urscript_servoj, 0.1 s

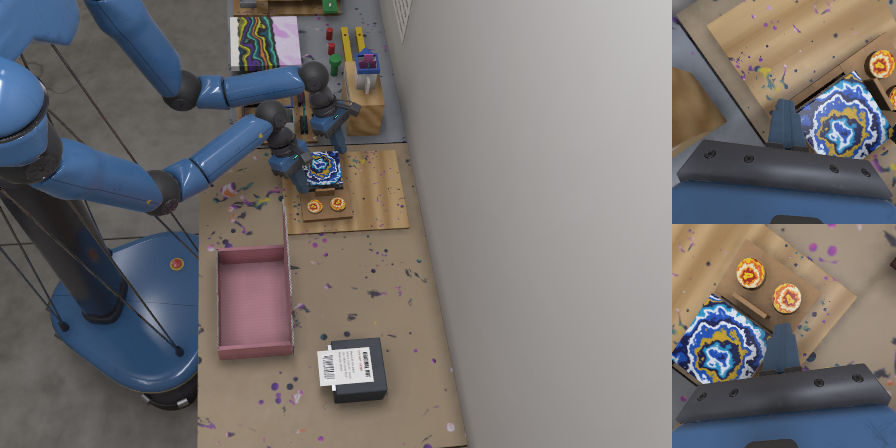R joints -48 24 72 -26 -92 -101, 502 99 55, 36 -25 -90, -56 -83 1, 0. L joints 9 13 90 17 -83 138, 592 234 57, 37 -24 -90, -55 -84 -1, 0. Torso joints 727. Base. Camera 547 -780 1372, 3 51 -86, 100 6 7
servoj([-0.8301, 0.4259, 1.2597, -0.4562, -1.6138, -1.7607]) # right
rq_move(255) # right
servoj([0.1645, 0.2201, 1.5692, 0.3018, -1.4417, 2.4068]) # left
rq_move(255) # left
set_torso([0.727])
set_base([0.000, 0.000, 0.0000])

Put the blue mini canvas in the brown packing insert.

servoj([-0.8268, 0.4241, 1.2701, -0.4472, -1.6060, -1.7666]) # right
servoj([0.1617, 0.2201, 1.5678, 0.3037, -1.4485, 2.4129]) # left
rq_move(254) # left
